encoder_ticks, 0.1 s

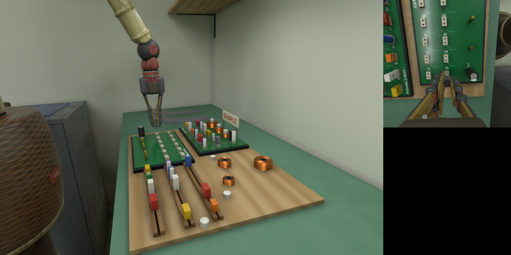R joints -26 20 33 97 0 30 110, 507 232 87, 0 0 -100, -99 -10 0, 12. Torso joints 263. Camera 511 -604 325, 16 94 -31, 98 -18 -4
1753,2281,2419,3152,2046,2384,3301,12,263

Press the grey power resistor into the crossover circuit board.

1753,2281,2419,3152,2045,2383,3301,0,263
